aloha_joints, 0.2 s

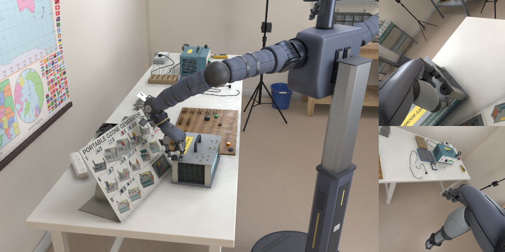R joints 41 123 -11 118 117 -70 19, 360 -412 544, 0 0 -100, 100 0 0, 96, tips 15 -12 123, 21 106 124, 4 106 125, -13 107 122, -28 104 102. L joints 42 89 -77 67 -76 95 -2, 216 658 130, 0 -1 -100, 91 42 0, 21, tips 15 -23 124, 15 -73 126, 6 -44 74, -10 -40 66, -21 -39 59. Torso joints 921. Base. Camera -927 1446 909, 72 -55 -42, -60 -80 0
[0.732, 1.555, -1.350, 1.165, -1.320, 1.652, -0.031, 0.21, 0.015, -0.023, 0.124, 0.015, -0.073, 0.126, 0.006, -0.044, 0.074, -0.010, -0.040, 0.066, -0.021, -0.039, 0.059, 0.711, 2.139, -0.196, 2.065, 2.042, -1.221, 0.333, 1.00, 0.015, -0.012, 0.123, 0.021, 0.106, 0.124, 0.004, 0.106, 0.125, -0.013, 0.107, 0.122, -0.028, 0.104, 0.102, 0.921, 0.000, 0.000, 0.000]

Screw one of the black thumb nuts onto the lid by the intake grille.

[0.731, 1.554, -1.350, 1.161, -1.326, 1.647, -0.040, 0.20, 0.015, -0.022, 0.124, 0.015, -0.069, 0.126, 0.006, -0.044, 0.074, -0.010, -0.040, 0.066, -0.021, -0.039, 0.060, 0.707, 2.140, -0.192, 2.065, 2.042, -1.221, 0.335, 1.00, 0.015, -0.012, 0.123, 0.021, 0.106, 0.124, 0.004, 0.106, 0.125, -0.013, 0.107, 0.122, -0.028, 0.104, 0.102, 0.921, 0.000, 0.000, 0.000]
